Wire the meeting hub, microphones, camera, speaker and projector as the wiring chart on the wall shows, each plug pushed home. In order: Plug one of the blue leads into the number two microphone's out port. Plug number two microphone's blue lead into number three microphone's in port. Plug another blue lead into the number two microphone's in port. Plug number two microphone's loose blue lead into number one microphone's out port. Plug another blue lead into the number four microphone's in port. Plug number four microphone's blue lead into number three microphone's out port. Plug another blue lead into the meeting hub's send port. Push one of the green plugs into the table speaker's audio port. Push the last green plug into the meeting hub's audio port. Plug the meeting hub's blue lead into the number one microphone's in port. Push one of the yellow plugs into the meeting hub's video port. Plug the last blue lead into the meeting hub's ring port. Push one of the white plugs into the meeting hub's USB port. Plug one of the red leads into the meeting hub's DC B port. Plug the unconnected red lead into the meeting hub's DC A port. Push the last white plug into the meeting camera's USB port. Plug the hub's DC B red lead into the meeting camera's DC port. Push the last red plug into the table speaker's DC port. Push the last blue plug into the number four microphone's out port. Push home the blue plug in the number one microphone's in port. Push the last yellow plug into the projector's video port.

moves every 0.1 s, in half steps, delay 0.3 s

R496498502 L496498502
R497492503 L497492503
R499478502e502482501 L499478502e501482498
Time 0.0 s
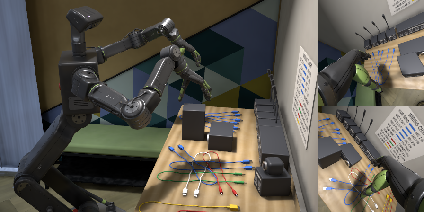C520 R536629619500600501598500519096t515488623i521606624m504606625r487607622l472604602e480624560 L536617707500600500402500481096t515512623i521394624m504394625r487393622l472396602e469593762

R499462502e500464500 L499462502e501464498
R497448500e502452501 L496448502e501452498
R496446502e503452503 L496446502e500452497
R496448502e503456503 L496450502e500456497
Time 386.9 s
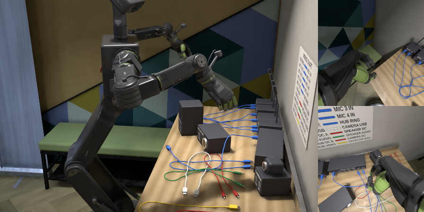C520 R567628596522583551570523432005t518532606i518562607m507543574r490541566l479539559e475600543 L538628789536583458452477415020t515471624i523436626m507436625r490460566l479461560e443599810

B485512531
B492506516
hold
hold
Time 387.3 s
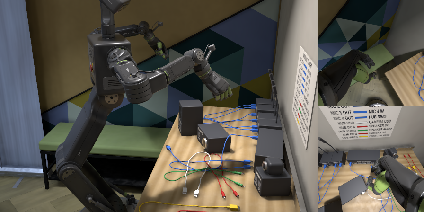C520 R564628621514583553580522444005t518532606i518562607m507543574r490541566l479539559e483600556 L507628807542583463465477409020t515471624i523436626m507436625r490460566l479461560e407599814

hold
hold
hold
hold
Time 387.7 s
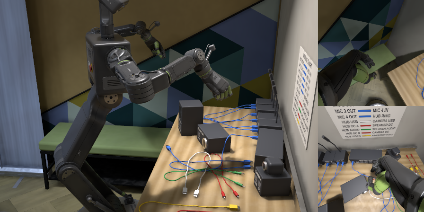C520 R565628623513583554580523445005t518532606i518562607m507543574r490541566l479539559e484600558 L505628808542583464467478408020t515471624i523436626m507436625r490460566l479461560e401599814

hold
hold
hold
R501512490498508499500t499496500i499504500
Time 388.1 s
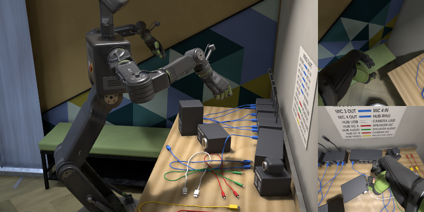C520 R565628623513583554580523445005t518532606i518562607m507543574r490541566l479539559e484600558 L504628809542583464467477408020t515471624i523436626m507436625r490460566l479461560e401599814

R503528481497518497500
R505550467494532498500
R508566457491542498500
R509580450489550498500
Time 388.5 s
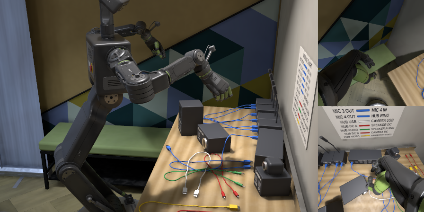C520 R565630622516584553578522442008t517530606i518564607m507543574r490541566l479539559e484600558 L504628809542583464467477408020t515471624i523436626m507436625r490460566l479461560e401599814

R510586445489554498500
R512588444489556498500
R513586442487556499500
R513586442486556501500
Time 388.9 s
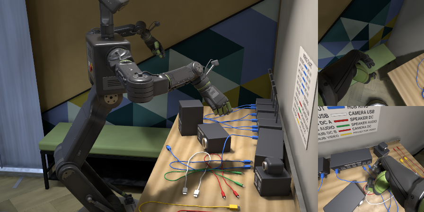C520 R568645612532586539556516419011t517528606i517566607m507543574r490541566l479539559e484600558 L504628808542583464467478408020t515471624i523436626m507436625r490460566l479461560e401599814

R513586442487556502500
R514586441487558502500
R514584444489556504500
R513582451490548505500
